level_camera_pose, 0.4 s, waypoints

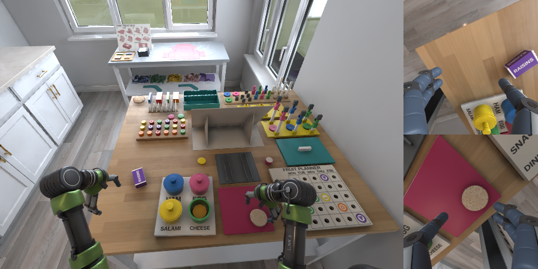R 229 740 314, -1 100 0, 78 1 -63, 82, tips 0 -50 146, 12 49 147, -12 49 147. L -368 693 344, 0 100 1, 39 0 92, 103, tips 0 60 145, 12 -60 146, -12 -59 146. Base. Camera 1691, 0 71 70, 100 0 0
R557685329499600500578501437082t500500500i500500500m500500500 L408673336500600501539500592103t500500500i500500500m500500500 B500500500

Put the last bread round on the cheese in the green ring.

R561687328500600500576500435083 L408673336500600500539500592102
